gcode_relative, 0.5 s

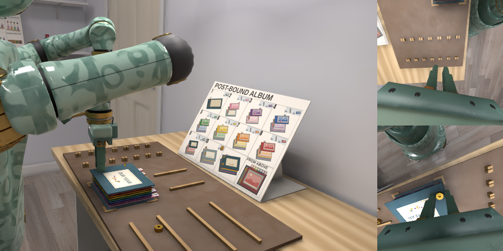R 356 60 67, 0 0 -100, 16 99 0, 24. L 436 262 209, 1 0 -100, -95 30 -1, 13. Camera 111 -741 401, 53 81 -25, 84 -54 5

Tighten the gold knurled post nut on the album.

T1 G91 G1 X0.0 Y-0.1 Z-0.5 A-0.1 B-0.1 C-30.7 S10.1
